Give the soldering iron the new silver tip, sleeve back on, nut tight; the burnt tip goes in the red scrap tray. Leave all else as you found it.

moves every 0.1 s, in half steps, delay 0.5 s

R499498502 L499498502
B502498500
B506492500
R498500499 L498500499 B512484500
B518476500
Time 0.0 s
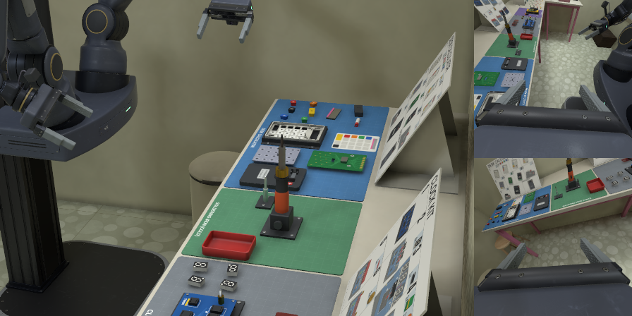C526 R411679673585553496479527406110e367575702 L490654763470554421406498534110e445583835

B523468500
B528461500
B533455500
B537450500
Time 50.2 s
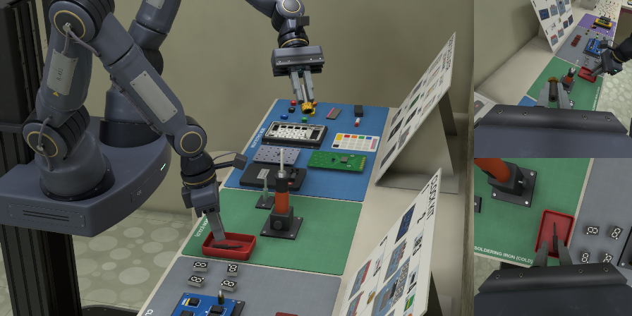C526 R491707600527596502505501400019e432586590 L539658654512562422401500485014e474581736

R526496584506480467500e563502578
R531498585506480467500e569514568
R536506581507482469500e577528564
R543518574507484476500e584540558
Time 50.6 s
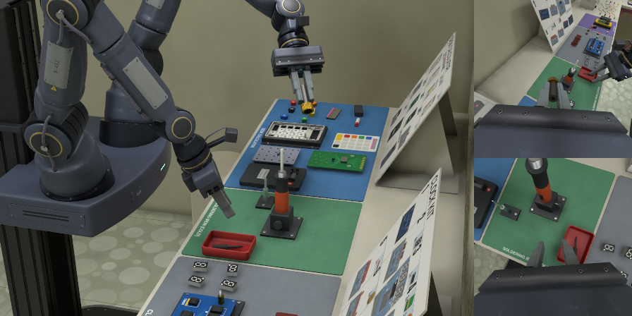C526 R496701617548587514522503402035e433581602 L539658654512562422401500485014e474581736

R547528565505488482500e581548552
R541530546504494488500
R527524524 L497498500
R516514511
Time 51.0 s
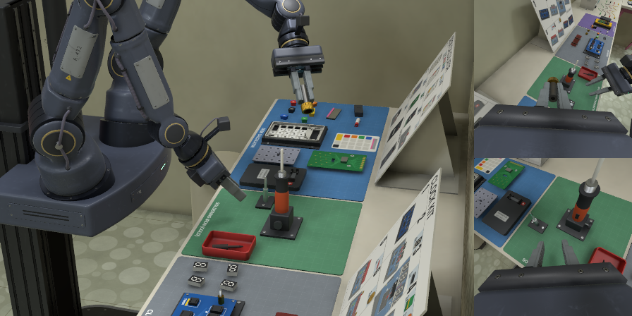C526 R502700632562575524534502406035e443582614 L539658654512562422401500485014e475581736

R508506503
R502502501
hold
hold
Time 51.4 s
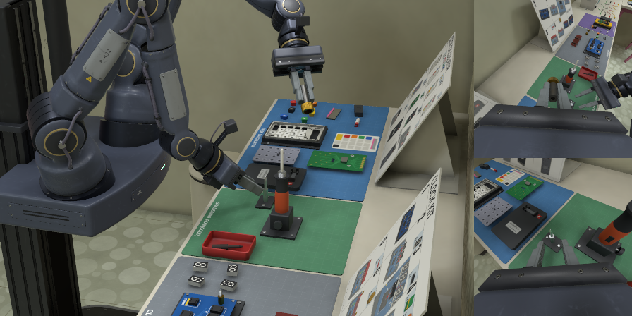C526 R512706646569564532542500409035e461592626 L539658654512562422401500485014e474581736

hold
R508508503
R514516508
R520520509
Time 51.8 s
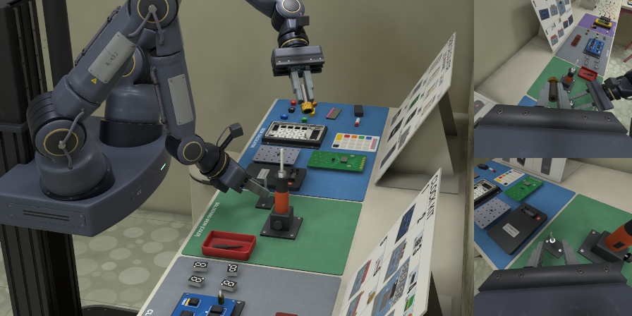C526 R514708647569564532542500409035e462593627 L539658654512562422401500485014e474581736

R516518509
R508510506
R500502503
hold
R498498499500498500465
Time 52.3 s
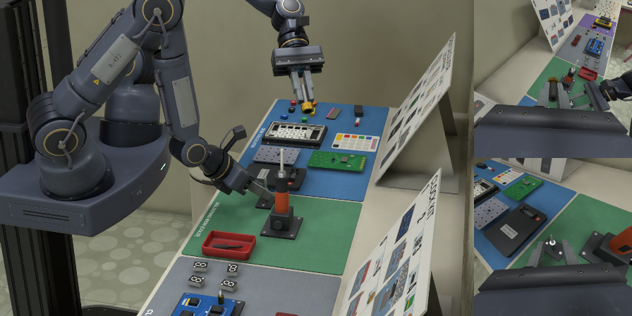C526 R516711648569564532542500409035e465595628 L539658654512562422401500485014e474581736

hold
hold
hold
hold
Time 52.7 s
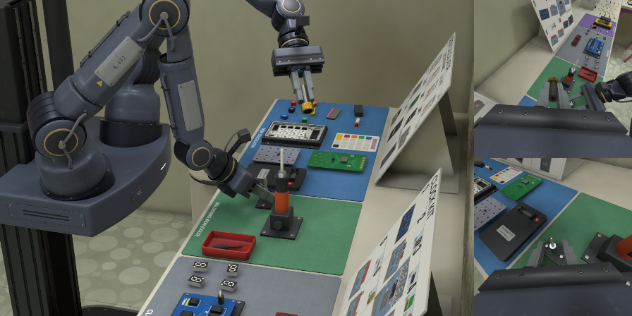C526 R518712649569564532542500409035e466597629 L539658654512562422401500485014e474581736

hold
hold
hold
R497488500
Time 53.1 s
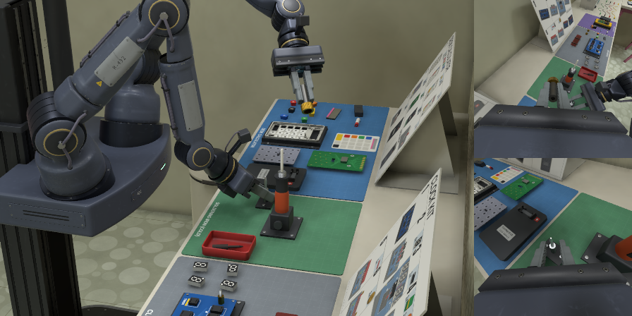C526 R518712649569564533543500410018e466597629 L539658654512562422401500485014e474581736

R497476500
R498460499
R498448499500502500500
R500430493500506500500
R502416487500508500500
R504404481500510500500
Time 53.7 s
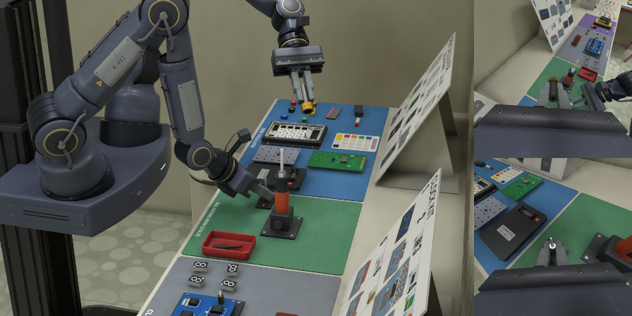C526 R518712649569564533543500410010e466596629 L539658654512562422401500485014e474581736

R504398476500512500500e396448478
R506394470500514500500e393456479
R510398465500514500500
R514412449500514500500
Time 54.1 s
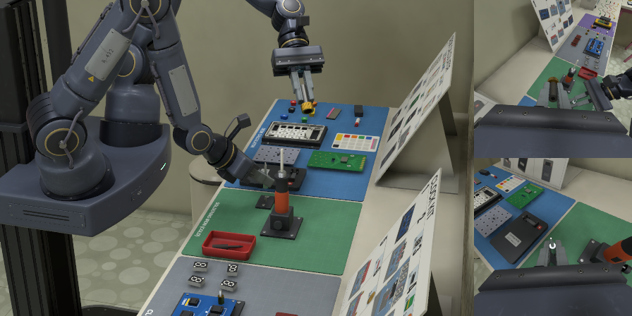C526 R518701648570564532541500409010e456588626 L539658654512562422401500485014e474581736

R518424429500516500500
R520452419498514499500
R519476421498512499500
R515494440500508500500
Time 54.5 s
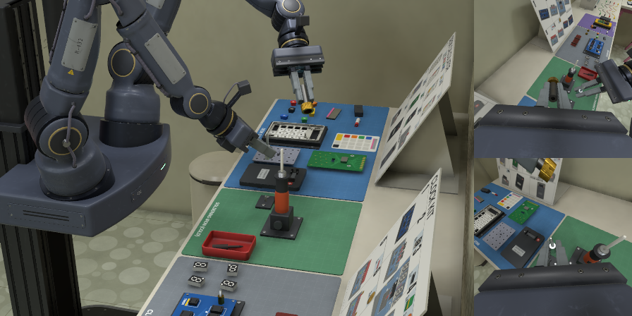C526 R519681644572564526534500406010e435577620 L539658654512562422401500485014e474581736

R510500461501506498500
R505502479
R501500491
hold
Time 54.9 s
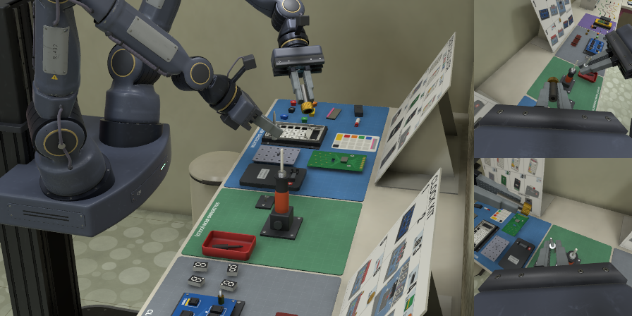C526 R523665630574564518524500403010e421576607 L539658654512562422401500485014e474581736

hold
hold
hold
R497500500
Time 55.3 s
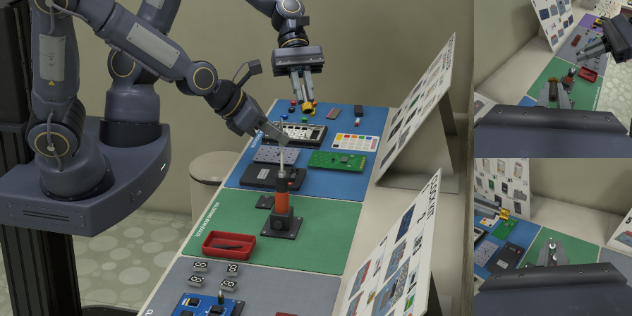C526 R526665621575564515519500402010e422578600 L539658654512562422401500485014e474581736

R497504500
R497508500
R499508502
R499510502
R497510500
R497510500
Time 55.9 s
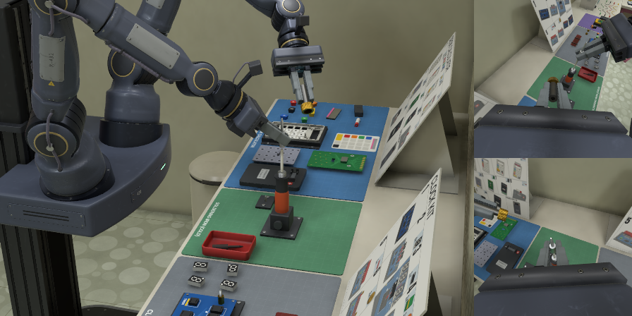C526 R526665620575564515519500402010e421578600 L539658654512562422401500485014e474581736

R497510500
R497510500
R497510500
R499508502
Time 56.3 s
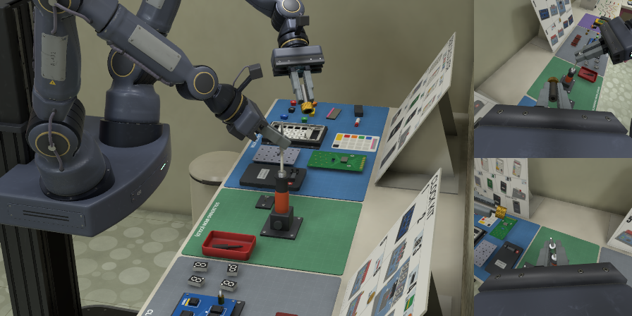C526 R526668620575564515519500402010e424578602 L538658654512562422401500485014e474581736

R499508502
R498508499
R497510500
R497510500
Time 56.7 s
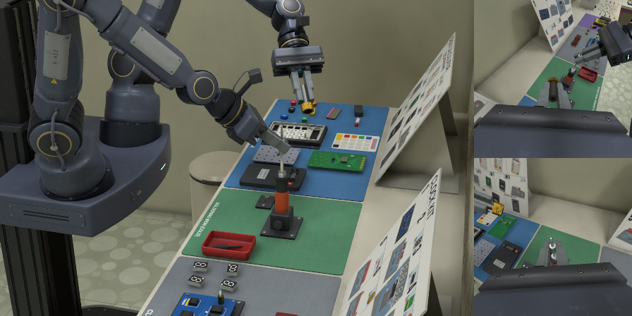C526 R525670620575564515519500402010e425578603 L539658654512562422401500485014e474581736

R499510502
R500508500
R497506500
R497502500
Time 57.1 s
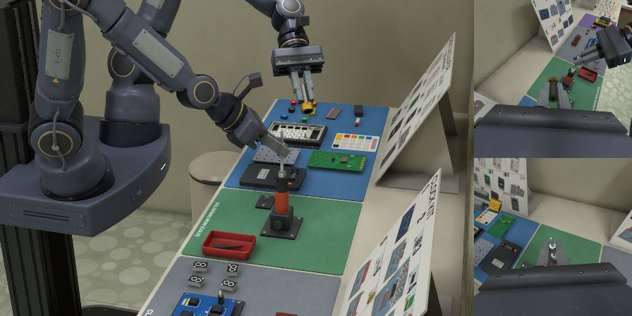C526 R525672620575564515519500402010e427578605 L539658654512562422401500485014e474581736

hold
hold
R497500500499500502520 L495496494504500501500
R496498499 L490494483510500502500
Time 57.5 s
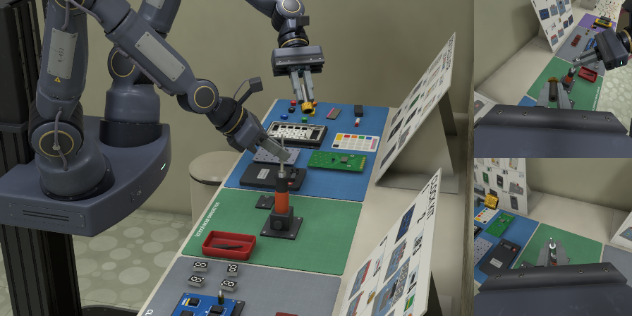C526 R526674620575564515519500402010e429578606 L539658654512562422401500485014e474581736

R487490498 L485492470522500503500
R472478495501500498540 L481490460529500503500
R445466488501500498540 L478486455534500504500
R427460486501500498540 L476484454535500505500
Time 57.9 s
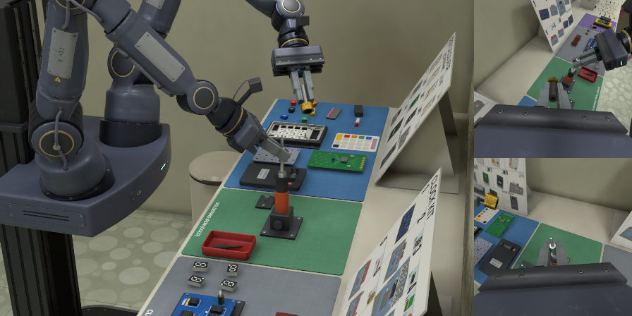C526 R526674621575564515519500402010e429578606 L538658654512562422401500485014e474581736

R415472482500500497540 L477486452537500506500
R408486477501500496540 L477488452535500505500
R402496476501500496540 L477490452535500505500
R401500474501500496528 L477490452537500504500
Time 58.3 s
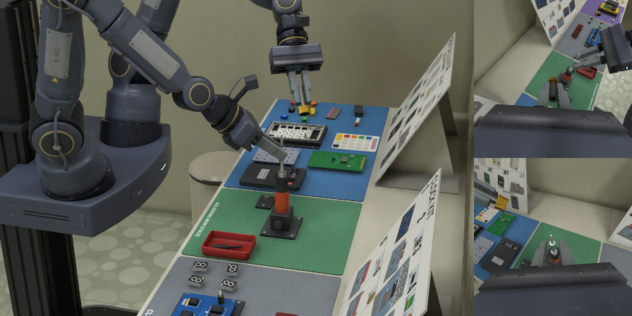C526 R520671619575564515519500402039e421577603 L535656646510576436401500485014e472579727

R408504477501500496500e411504530 L476492454535498505500
R419504483502500497500 L478494455535500505500
R439504486501500498500 L478496455535500505500
R462502495501498498500 L479498456534500504500
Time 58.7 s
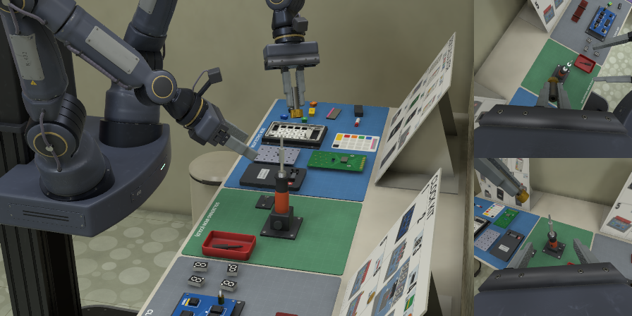C526 R502666614578561515519500402096e399577600 L531653636506591458401500486014e471580711

R482500497 L482500466527500504500
L486500475519500504500
L492500487510500502500
L495500494506500502500
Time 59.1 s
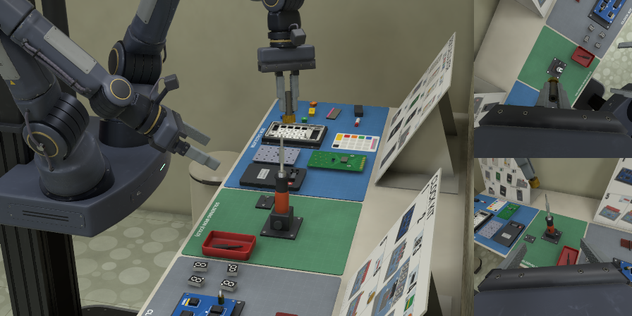C526 R485667610579559515519500402110e382578607 L526652626503599483401500485014e471585693

L496498499503500500500
hold
hold
hold
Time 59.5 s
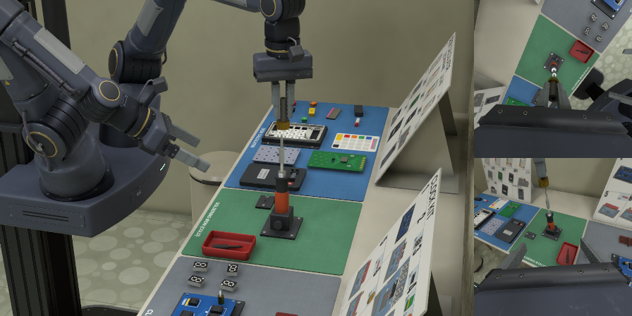C526 R483667609579559516519500402110e380579609 L523652620500600499401500485014e472593681

hold
hold
L500498503
R499498504
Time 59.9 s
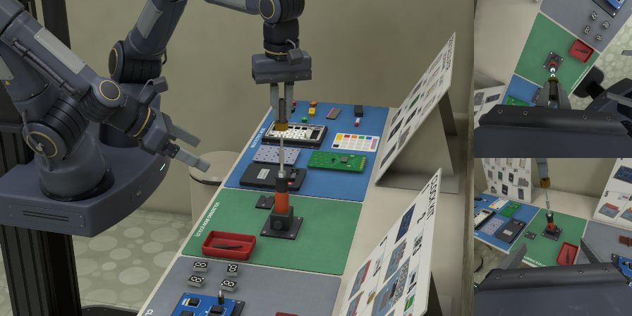C526 R483667609579559516519500402110e380579608 L523652620500600500401500485014e472593680

L499498504
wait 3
L499500502
L498504503
L498508503
